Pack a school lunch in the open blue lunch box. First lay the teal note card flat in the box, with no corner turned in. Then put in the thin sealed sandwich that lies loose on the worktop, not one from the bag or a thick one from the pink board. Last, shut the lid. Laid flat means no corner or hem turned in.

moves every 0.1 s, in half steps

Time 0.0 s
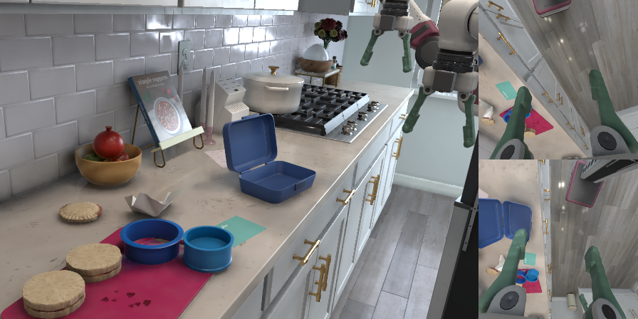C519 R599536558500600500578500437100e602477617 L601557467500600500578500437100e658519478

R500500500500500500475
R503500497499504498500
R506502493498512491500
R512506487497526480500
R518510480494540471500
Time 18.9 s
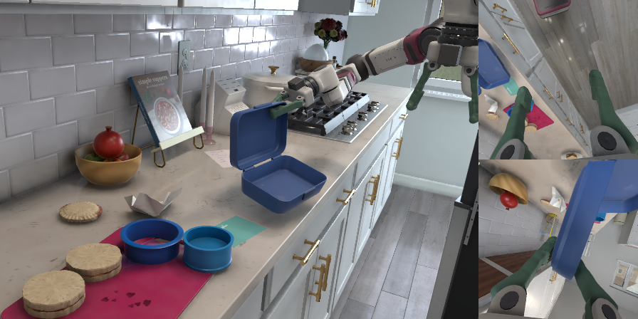C519 R527573558428541444561501421004e603547637 L601545467500600500578500437100e658508478

R518558532485506479500
R514548523488504484500
R508538515493504489500
R504530507
R504528501
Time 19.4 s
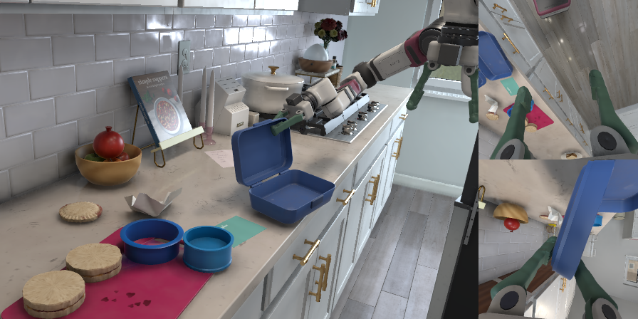C519 R530586564431546444558487419004e610553638 L601545467500600500578500437100e658508478

R504524499496500499500
R502520499
R502512501499500498500
hold
hold
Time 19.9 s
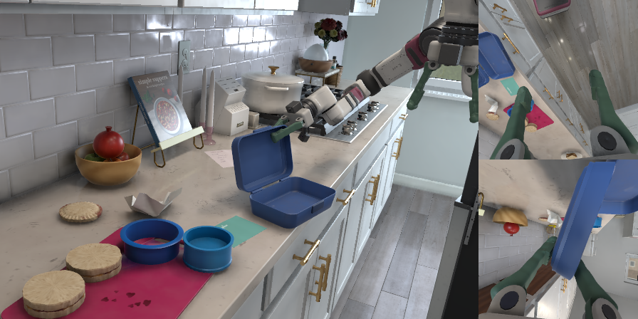C519 R530591564431545443557485419004e613558636 L601545467500600500578500437100e658508478

hold
R501500498502498499540
R501500498502498499540
R501500498502500499540
R501500498502500501540
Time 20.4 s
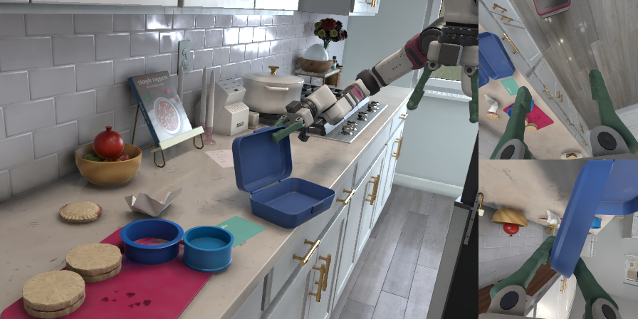C519 R530591564432545443558486419012e612557636 L601545467500600500578500437100e658508478

R500500500500500500540
R499500502501500498540
R499500502500500500540
R500500500500500500540
R500500500500500500532
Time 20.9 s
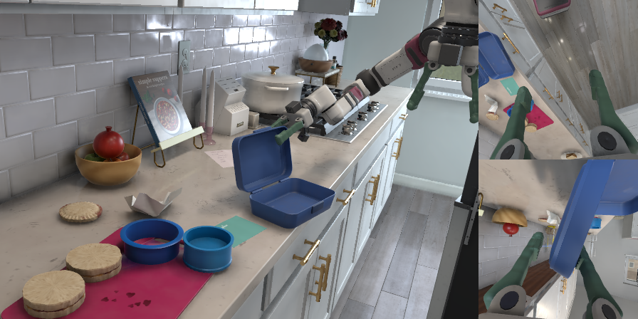C519 R530591564432546443558486420056e612557636 L601545467500600500578500437100e658508478

hold
hold
hold
hold
R502498501
R506496502
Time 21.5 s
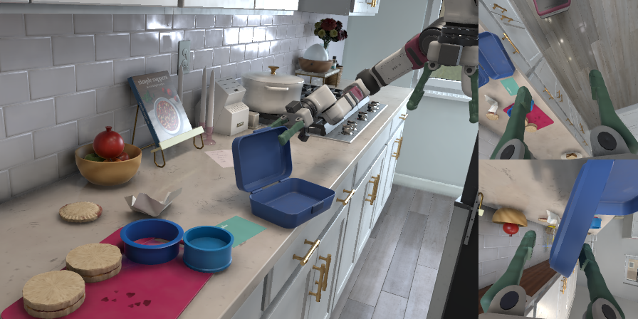C519 R530591564432545443558485420075e612557636 L601545467500600500578500437100e658508478

R514490508498502501500
R520484516
R527480523
R527482523
R523484519
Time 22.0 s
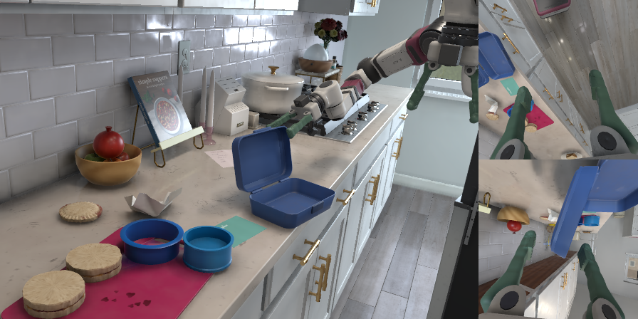C519 R536587568431545443557485419075e614549643 L601545467500600500578500437100e658508478

R518486516
R514492510500500500500
R512494510
R512494510500500500500
R520498516508496509500
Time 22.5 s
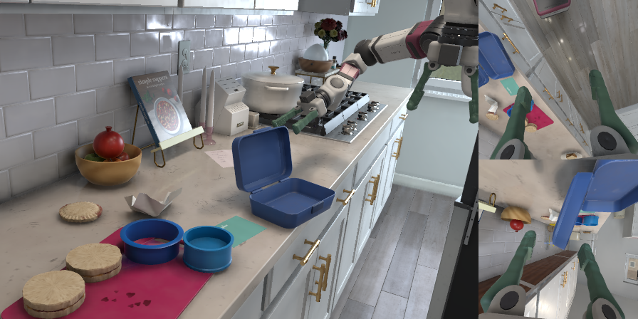C519 R540584572430545444557487419075e610535647 L601545466500600500578500437100e658508478

R532506524518490522500
R541516529532484534500
R545522530543480544500
R542526527550480548500
R536528521554482549500
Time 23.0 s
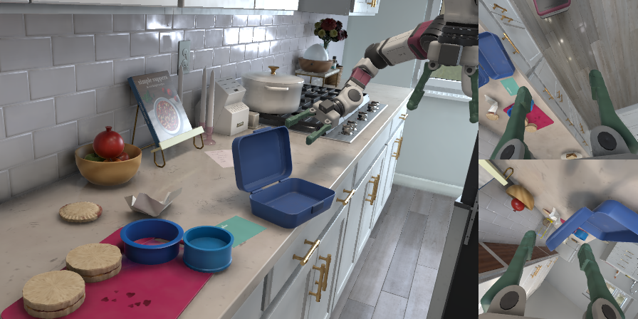C519 R551590580423538448564539434075e620537651 L601545467500600500578500437100e658508478

R531528513555482547500
R527528508557484546500
R524528505560486545500
R523526500561486541500
R524526497561486541500
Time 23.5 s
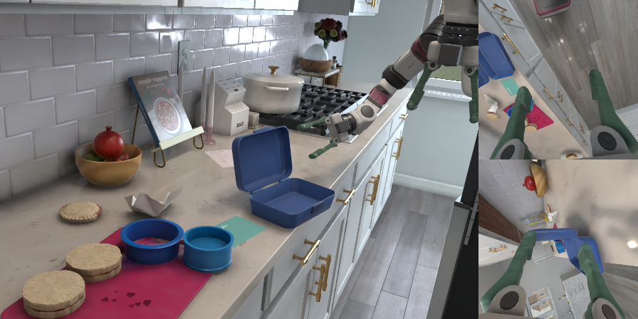C519 R559597581415531456543588479075e637553648 L601545467500600500578500437100e658508478

R523526494563486540500
R523524494563488540500
R523522492563490540500
R521522492564492538500
R522520490565492536500
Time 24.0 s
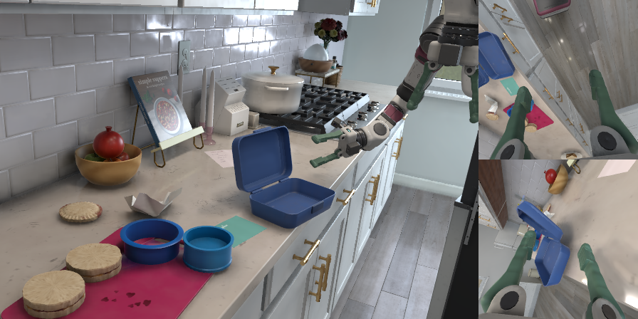C519 R565604579409522465507591540075e649564639 L601545467500600500578500437100e658508478

R522518488566494536500
R522518488567494534500
R523518486568496532500
R522518482568496531500
R523520480569496527500
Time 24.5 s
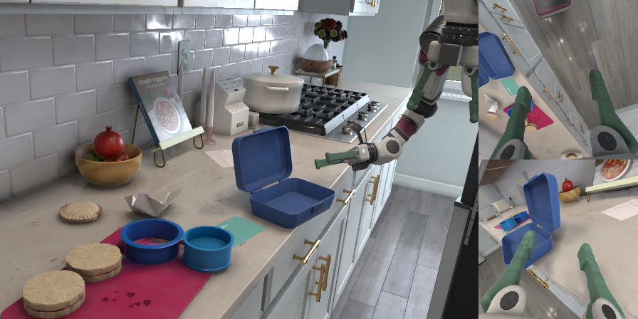C519 R571609575405514473482546587075e658572629 L601545467500600500578500437100e658508478

R525522480570496525500
R528522477570496523500
R528522477573496520500
R527520479574496518500
R528520477574496518500
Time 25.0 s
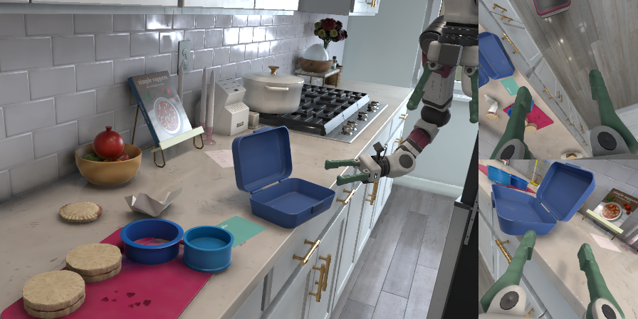C519 R578615569403512479477477594075e665576619 L601545467500600500578500437100e658508478

R524520476572496517500
R521518473572496517500
R515518469574496518500
R509520463574498518500
R503518455572500519500
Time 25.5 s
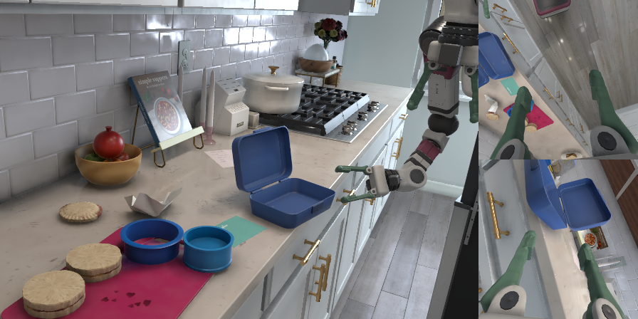C519 R583620561402509484483422561075e668580608 L601545467500600500578500437100e658508478

R497514447571502521500
R494510442567504520500
R492506443560506516500
R493504454547504512500
R495502467531502507500
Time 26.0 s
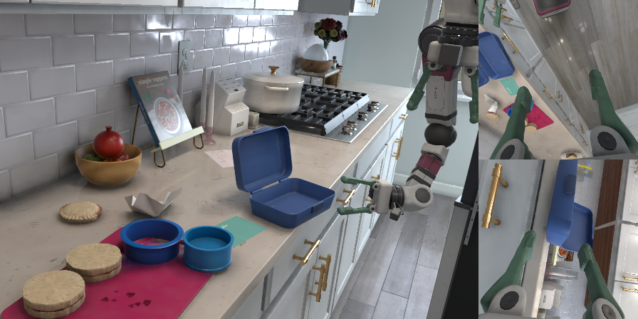C519 R581622545400501491499400505075e661586592 L601545466500600500578500437100e658508478

R499500483517502505500
hold
R500498500
R500500500
hold
hold
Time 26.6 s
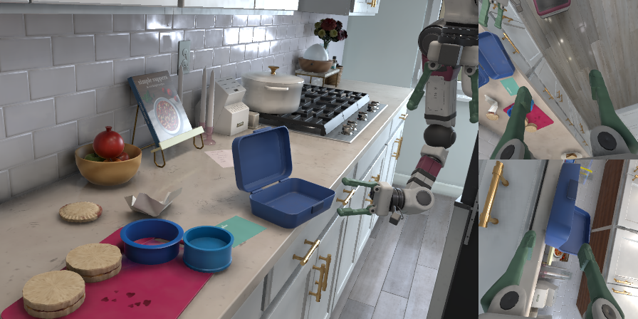C519 R581622544400499492501400500075e659586590 L601545467500600500578500437100e658508478

hold
hold
R498502501
hold
hold
hold
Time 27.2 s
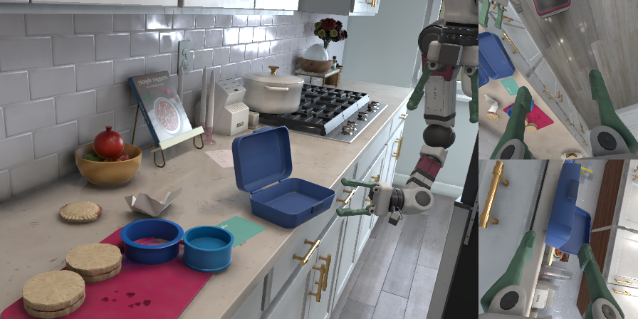C519 R580623544400499492501400500075e659586590 L601545467500600500578500437100e658508478

R493500496
R484500491
R473500486
R466500482
R464500481
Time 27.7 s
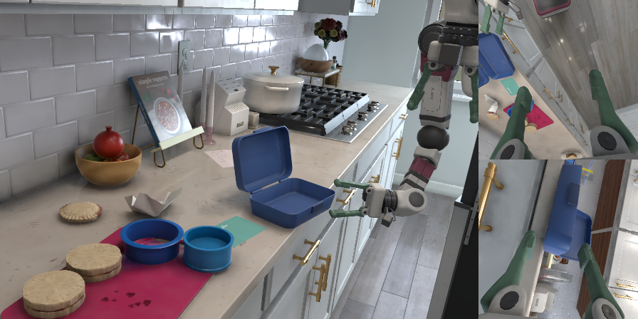C519 R575623541400499492501400500075e653587588 L601545467500600500578500437100e658508478

R466500482
R473500486
R480500490
R489498495
hold
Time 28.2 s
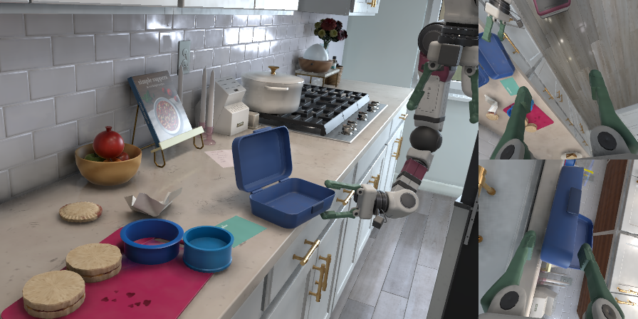C519 R568622538400499492501400500075e647588585 L601545467500600500578500437100e658508478

hold
hold
R500500500500500500460
R500500500500500500460
R500500500500500500460
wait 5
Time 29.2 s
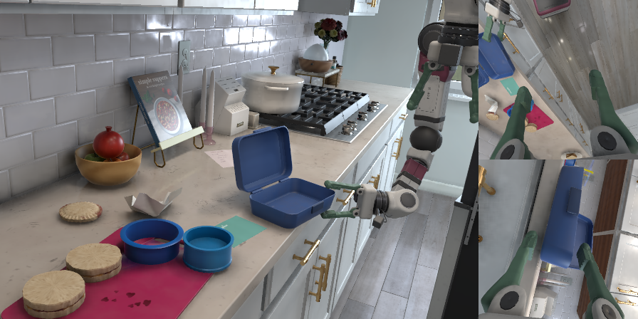C519 R568622538400499492501400500068e647588585 L601545467500600500578500437100e658508478

R500500500500500500460
R500500500500500500460
R500500500500500500460
R502500501500500500460
R502500501500500500490
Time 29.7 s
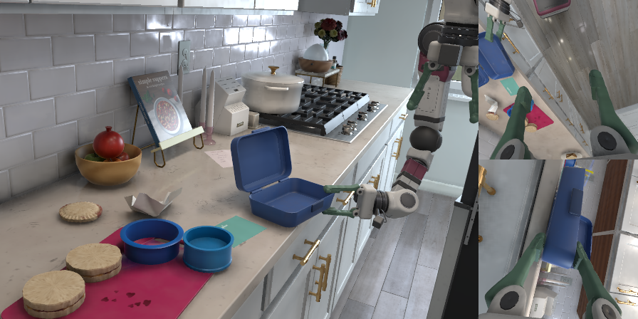C519 R568623538400499492501400500043e647588585 L601545467500600500578500437100e658508478

R502500501500500500490
R500494500500500500490
R501484498
R498474501
R488466507
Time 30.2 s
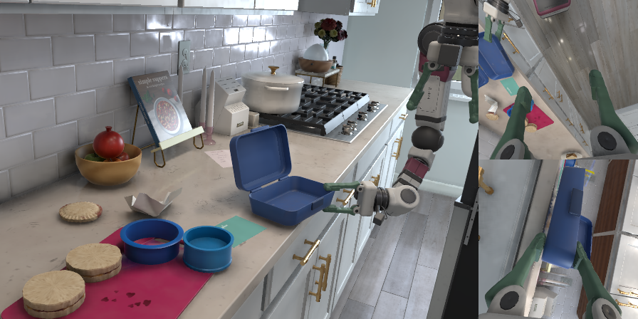C519 R567620538400501492499400500043e649588586 L601545467500600500578500437100e658508478

R476462512
R466464517
R466470517
R473476513
R483484508
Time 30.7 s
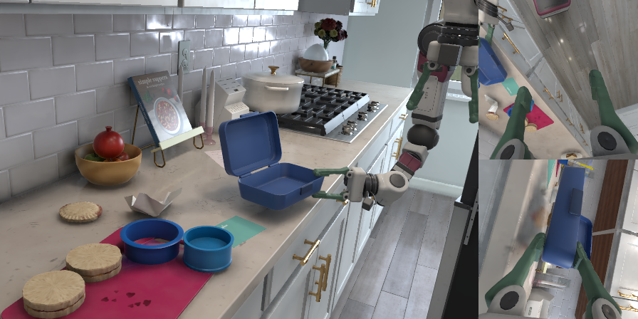C519 R560613541400501492499400500043e647588591 L601545467500600500578500437100e658508478

hold
R500494500
hold
hold
hold
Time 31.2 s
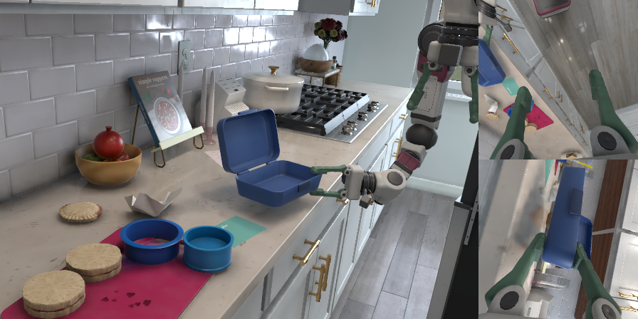C519 R559611542400501492499400500043e646588591 L601545467500600500578500437100e658508478

R494492498495504503500
R485486494490508499500
R476480489481514494500
R469474485474518490500
R464470481470520487500
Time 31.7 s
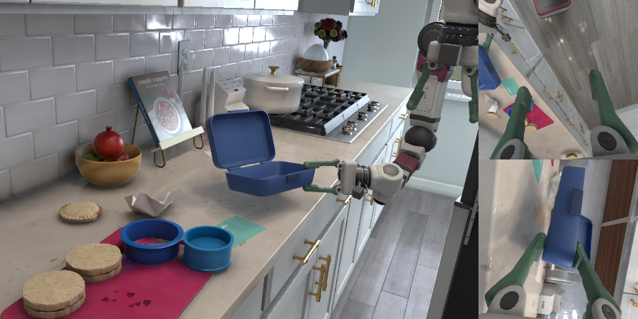C519 R552607540400508504493402517043e643588585 L601545467500600500578500437100e658508478

R463470478469522487500
R463468478467524486500
R464468481467524486500
R463468483469524485500
R465468485471524485500
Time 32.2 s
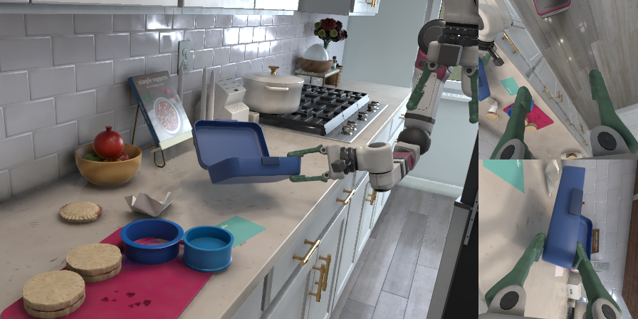C519 R541600534407530520483415549043e633587570 L601545467500600500578500437100e658508478

R467468486472526483500
R469466487472526483500
R473464486472526481500
R475462484472526481500
R475458484472524483500
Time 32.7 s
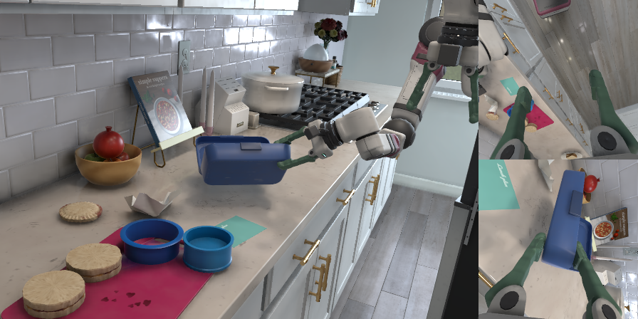C519 R533591530422555529483437576043e616579558 L601545467500600500578500437100e658508478

R477456487470524483500
R477452487469524485500
R477448487469522487500
R479446487467522490500
R478446489467522492500
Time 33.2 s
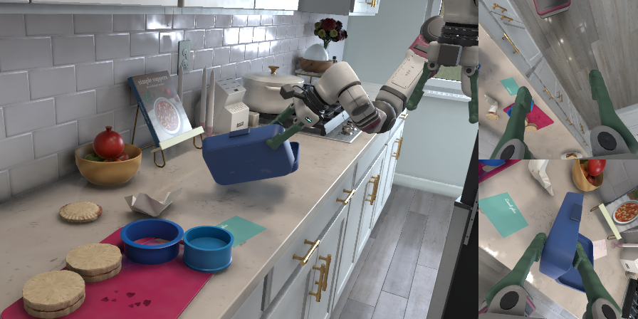C519 R526578527437574522495467594042e599567553 L601545467500600500578500437100e658508478

R479446492466522494500
R481446492463522497490
R481450494462522501490
R482452497463522504490
R485454500464522508500
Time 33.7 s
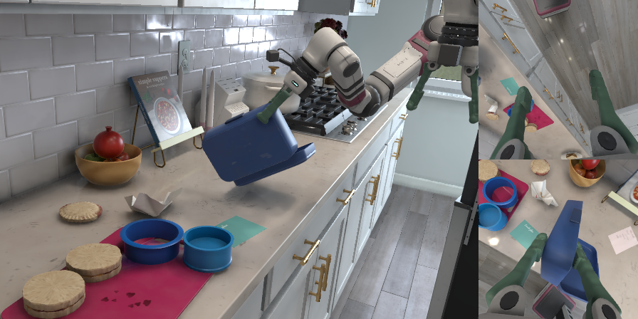C519 R520565525441580506515504599039e588558555 L601545467500600500578500437100e658508478

R489458503466522511500
R492464506465522513500
R494468507465522513500
R498472508466522515500
R502476509468524518500
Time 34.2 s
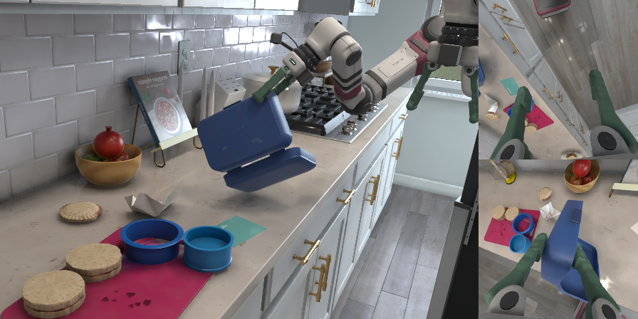C519 R518556526431572493533540586039e585558563 L601545467500600500578500437100e658508478

R505484512468524518500
R507488512468522518500
R509492513468522518500
R510496515465522519500
R511500518465522519500
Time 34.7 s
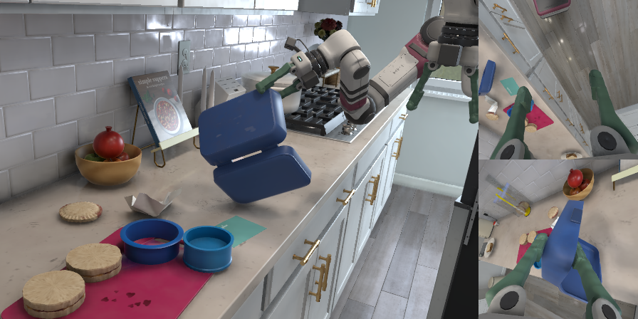C519 R520554530417555489539571559038e591566570 L601545466500600500578500437100e658508478

R511504520465522519500
R512508522465520519500
R514508525465520519500
R515512527463520518490
R515518527463520518490
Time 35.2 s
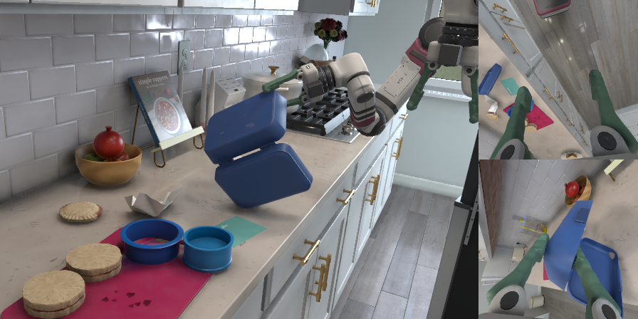C519 R523557536408537491534590528033e601576577 L601545467500600500578500437100e658508478

R517524528464520516490
R516528530464520515490
R516532530464520515490
R518536532463520514500
R517542534464520510500
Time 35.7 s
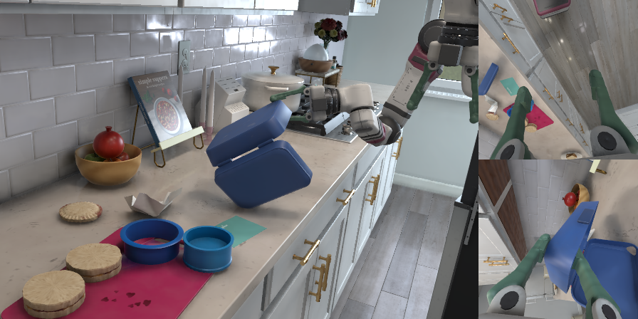C519 R528564544402519499519597488029e616584584 L601545467500600500578500437100e658508478

R517544534464520508490
R517546534466520509500
R517548534466518509500
R518546530468516509500
R517542528472512509490
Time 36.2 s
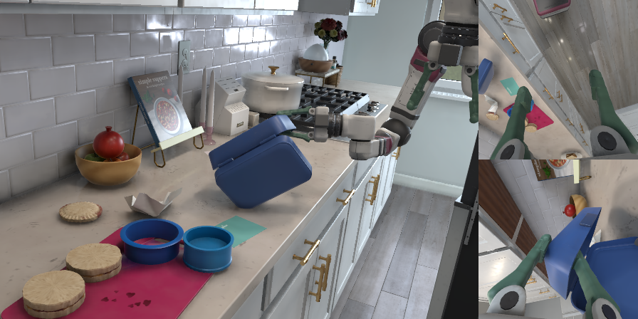C519 R533577553401505513498586450025e625586589 L601545467500600500578500437100e658508478

R513530520479508506500
R509522511487504502490
R505512506494502498490
R502504501501500496490
R500498500503500497491
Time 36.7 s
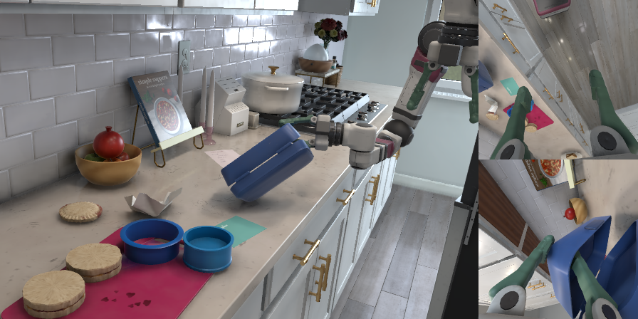C519 R535581556401504516494581442015e628587591 L601545467500600500578500437100e658508478

R500496500501500498492
R500498500501500498492
R502498501500500500493
R502498501500500500493
R501496502496502499500
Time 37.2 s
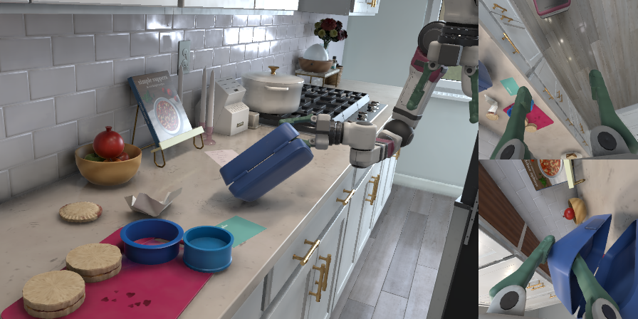C519 R535581556401505516495581442014e628587591 L601545467500600500578500437100e658508478

R503496503490506497500
R506494502483512495500
R508494500475516493500
R513498500472516490500
R515502500472516490500
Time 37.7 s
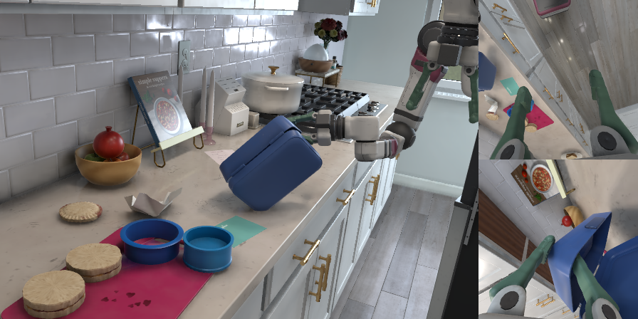C519 R536581556405517526493569428014e628587585 L601545467500600500578500437100e658508478

R513506500472516488500
R513510498472516488500
R513514498472516488500
R513518500472516488500
R513518500472516488500
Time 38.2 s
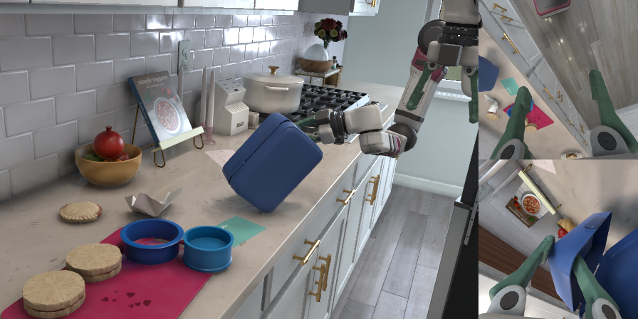C519 R540585556413537534488550414014e626586578 L601545467500600500578500437100e658508478

R515520498472516488500
R515518498472516490500
R513518498472516490500
R513516498472516490500
R515514498471516491500
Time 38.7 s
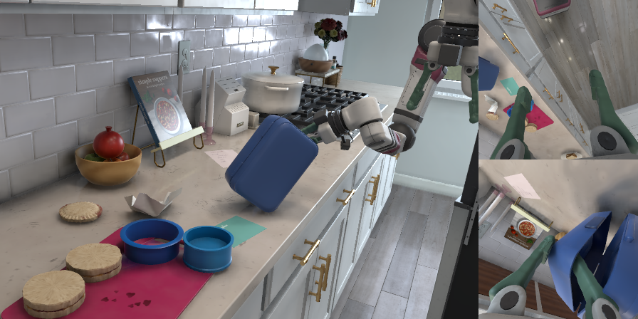C519 R543591555424555534479529407014e624586575 L601545467500600500578500437100e658508478

R516514496471516491500
R516514496471516491500
R516512494471516491500
R516512494471516491500
R516512494469516491500
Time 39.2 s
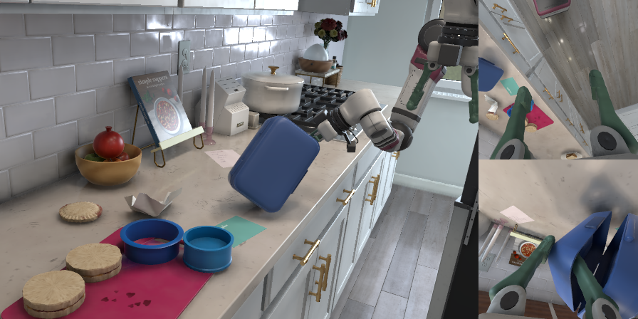C519 R547595554435570529465506406014e621585575 L601545467500600500578500437100e658508478

R517512492469514491500
R517512492471514491500
R514512494471516491500
R514512494471516491500
R517512492471516491500
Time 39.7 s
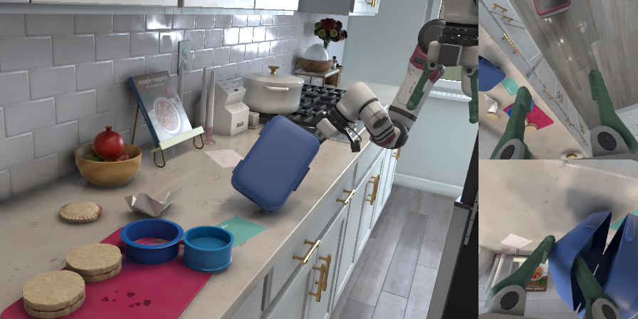C519 R551599552444581518453487413014e619585578 L601545467500600500578500437100e658508478

R519512493471516491500
R517512492471516491500
R517512492471516491500
R519512493473516492500
R519512491471516491500
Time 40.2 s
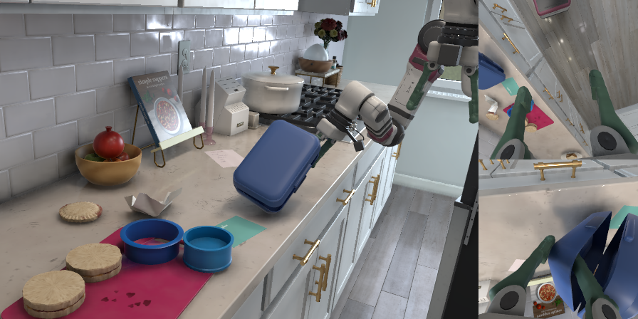C519 R556603549455589502437469429014e619585584 L601545467500600500578500437100e658508478

R518512489471516491500
R517512491471516491500
R517512491471516491500
R519512491471516491500
R519512491471516491500
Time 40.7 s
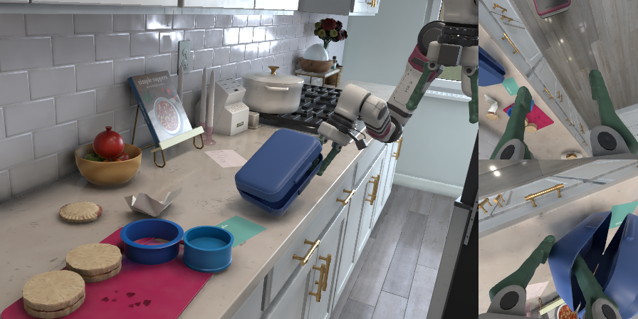C519 R561607546462591484424459450014e620585593 L601545467500600500578500437100e658508478

R517512491474516490500
R517510492476514491500
R514506496481510494500
R509504497487508496500
hold
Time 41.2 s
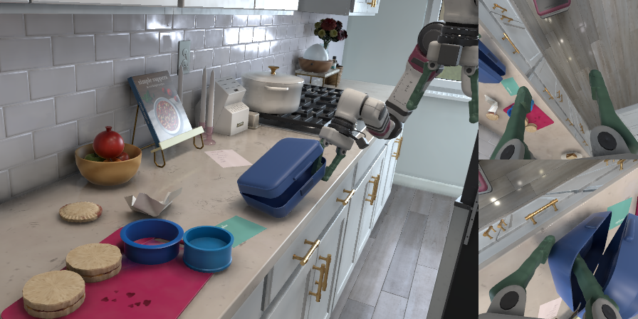C519 R564610545467590472416458466014e622584600 L601545467500600500578500437100e658508478

R502498501
hold
hold
R502500501496500505500
R504504499494502507500
R509512498491504508500
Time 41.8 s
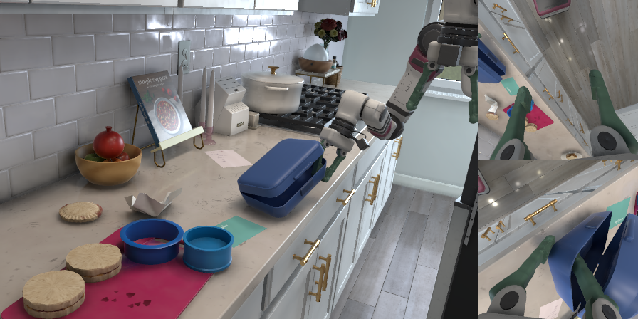C519 R564611544465589470416456468014e625584601 L601545467500600500578500437100e658508478

R513518498490506512500
R516522496487506515500
R518526497485506516500
R517526499485506516500
R515524500485506514500
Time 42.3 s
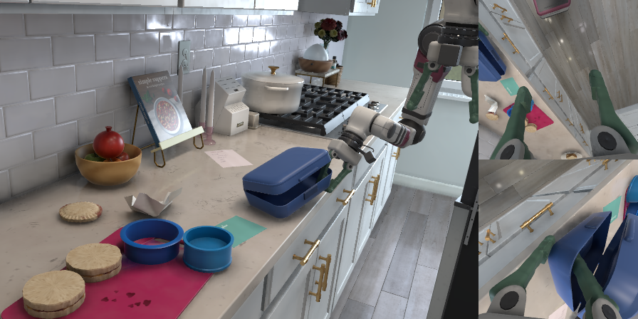C519 R568618544453579462421442478014e642587600 L601545466500600500578500437100e658508478

R511524499488504513500
R506522500490502514500
R504522499490500514500
R504522501488500511500
R501520502490500512500
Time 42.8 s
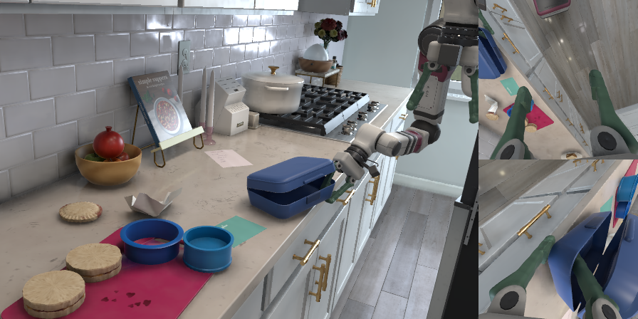C519 R570625543443569455428432486014e652586601 L601545467500600500578500437100e658508478

R501518502490500512500
R504514501493500508500
R504510501496502505500
R502504501497500503500
hold
